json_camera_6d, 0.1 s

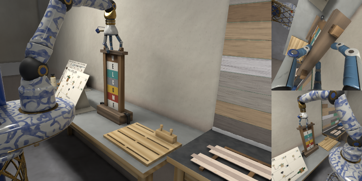R -150 -252 1228, 1 95 30, 74 -21 64, 65, tips 0 -24 151, 39 29 147, -40 29 147. Base. Camera 497, 2 -96 -27
{"arm": {"position": [-0.150, -0.252, 1.228], "rotation": [-0.669, -0.221, 0.709, 0.743, -0.207, 0.636], "gripper": 0.065, "thumb": [0.000, -0.024, 0.151], "index": [0.039, 0.029, 0.147], "middle": [-0.040, 0.029, 0.147]}, "base": [0.000, 0.000, 0.000]}

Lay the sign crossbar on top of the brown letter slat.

{"arm": {"position": [-0.148, -0.250, 1.229], "rotation": [-0.668, -0.221, 0.710, 0.744, -0.205, 0.636], "gripper": 0.051, "thumb": [0.000, -0.015, 0.148], "index": [0.039, 0.024, 0.147], "middle": [-0.039, 0.025, 0.147]}, "base": [0.000, 0.000, 0.000]}
